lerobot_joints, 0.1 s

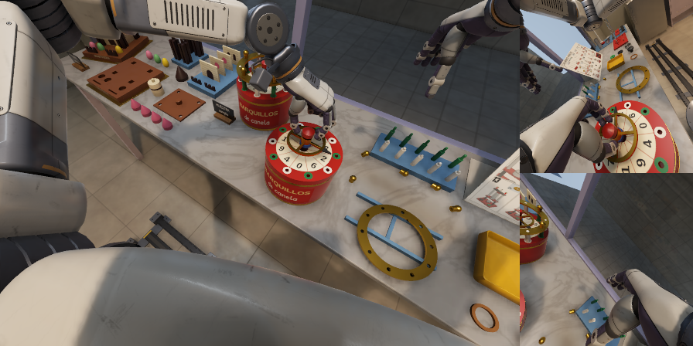R joints 85 44 -56 103 62 -98 48, 589 -207 311, 0 0 -100, 100 0 0, 96, tips 15 -12 123, 21 106 124, 4 106 125, -13 107 122, -28 104 102. L joints 112 32 -111 103 128 -43 -35, 479 -1 205, 0 -5 -100, -1 100 -5, 33, tips 15 -22 125, 24 -70 125, 6 -71 126, -10 -41 64, -22 -40 57. Torso joints 632. Camera 117 19 550, 53 14 -84, 26 -97 0
{"right_j1.pos": 85.3, "right_j2.pos": 43.9, "right_j3.pos": -56.3, "right_j4.pos": 103.0, "right_j5.pos": 62.4, "right_j6.pos": -97.9, "right_j7.pos": 48.4, "right_grip.pos": 100, "right_thumb_x.pos": 14.9, "right_thumb_y.pos": -12.0, "right_thumb_z.pos": 123.1, "right_index_x.pos": 21.1, "right_index_y.pos": 105.6, "right_index_z.pos": 124.2, "right_middle_x.pos": 4.0, "right_middle_y.pos": 106.3, "right_middle_z.pos": 125.3, "right_ring_x.pos": -12.5, "right_ring_y.pos": 106.7, "right_ring_z.pos": 121.6, "right_little_x.pos": -28.1, "right_little_y.pos": 104.4, "right_little_z.pos": 102.2, "left_j1.pos": 112.0, "left_j2.pos": 32.3, "left_j3.pos": -110.8, "left_j4.pos": 103.5, "left_j5.pos": 128.4, "left_j6.pos": -42.8, "left_j7.pos": -35.1, "left_grip.pos": 35, "left_thumb_x.pos": 14.9, "left_thumb_y.pos": -22.3, "left_thumb_z.pos": 124.5, "left_index_x.pos": 24.0, "left_index_y.pos": -70.5, "left_index_z.pos": 125.3, "left_middle_x.pos": 6.4, "left_middle_y.pos": -71.0, "left_middle_z.pos": 125.7, "left_ring_x.pos": -10.3, "left_ring_y.pos": -40.9, "left_ring_z.pos": 63.7, "left_little_x.pos": -22.1, "left_little_y.pos": -40.1, "left_little_z.pos": 57.1, "t1.pos": 632.2}

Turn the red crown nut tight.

{"right_j1.pos": 85.4, "right_j2.pos": 43.9, "right_j3.pos": -56.2, "right_j4.pos": 102.9, "right_j5.pos": 62.5, "right_j6.pos": -98.0, "right_j7.pos": 48.3, "right_grip.pos": 100, "right_thumb_x.pos": 14.9, "right_thumb_y.pos": -12.0, "right_thumb_z.pos": 123.1, "right_index_x.pos": 21.1, "right_index_y.pos": 105.6, "right_index_z.pos": 124.3, "right_middle_x.pos": 3.9, "right_middle_y.pos": 106.3, "right_middle_z.pos": 125.3, "right_ring_x.pos": -12.6, "right_ring_y.pos": 106.7, "right_ring_z.pos": 121.6, "right_little_x.pos": -28.1, "right_little_y.pos": 104.3, "right_little_z.pos": 102.2, "left_j1.pos": 123.8, "left_j2.pos": 30.2, "left_j3.pos": -123.5, "left_j4.pos": 111.5, "left_j5.pos": 118.4, "left_j6.pos": -27.4, "left_j7.pos": -7.3, "left_grip.pos": 34, "left_thumb_x.pos": 14.8, "left_thumb_y.pos": -23.1, "left_thumb_z.pos": 124.5, "left_index_x.pos": 24.0, "left_index_y.pos": -69.8, "left_index_z.pos": 125.3, "left_middle_x.pos": 6.4, "left_middle_y.pos": -71.2, "left_middle_z.pos": 125.9, "left_ring_x.pos": -10.3, "left_ring_y.pos": -40.6, "left_ring_z.pos": 64.3, "left_little_x.pos": -21.8, "left_little_y.pos": -39.7, "left_little_z.pos": 58.3, "t1.pos": 631.6}
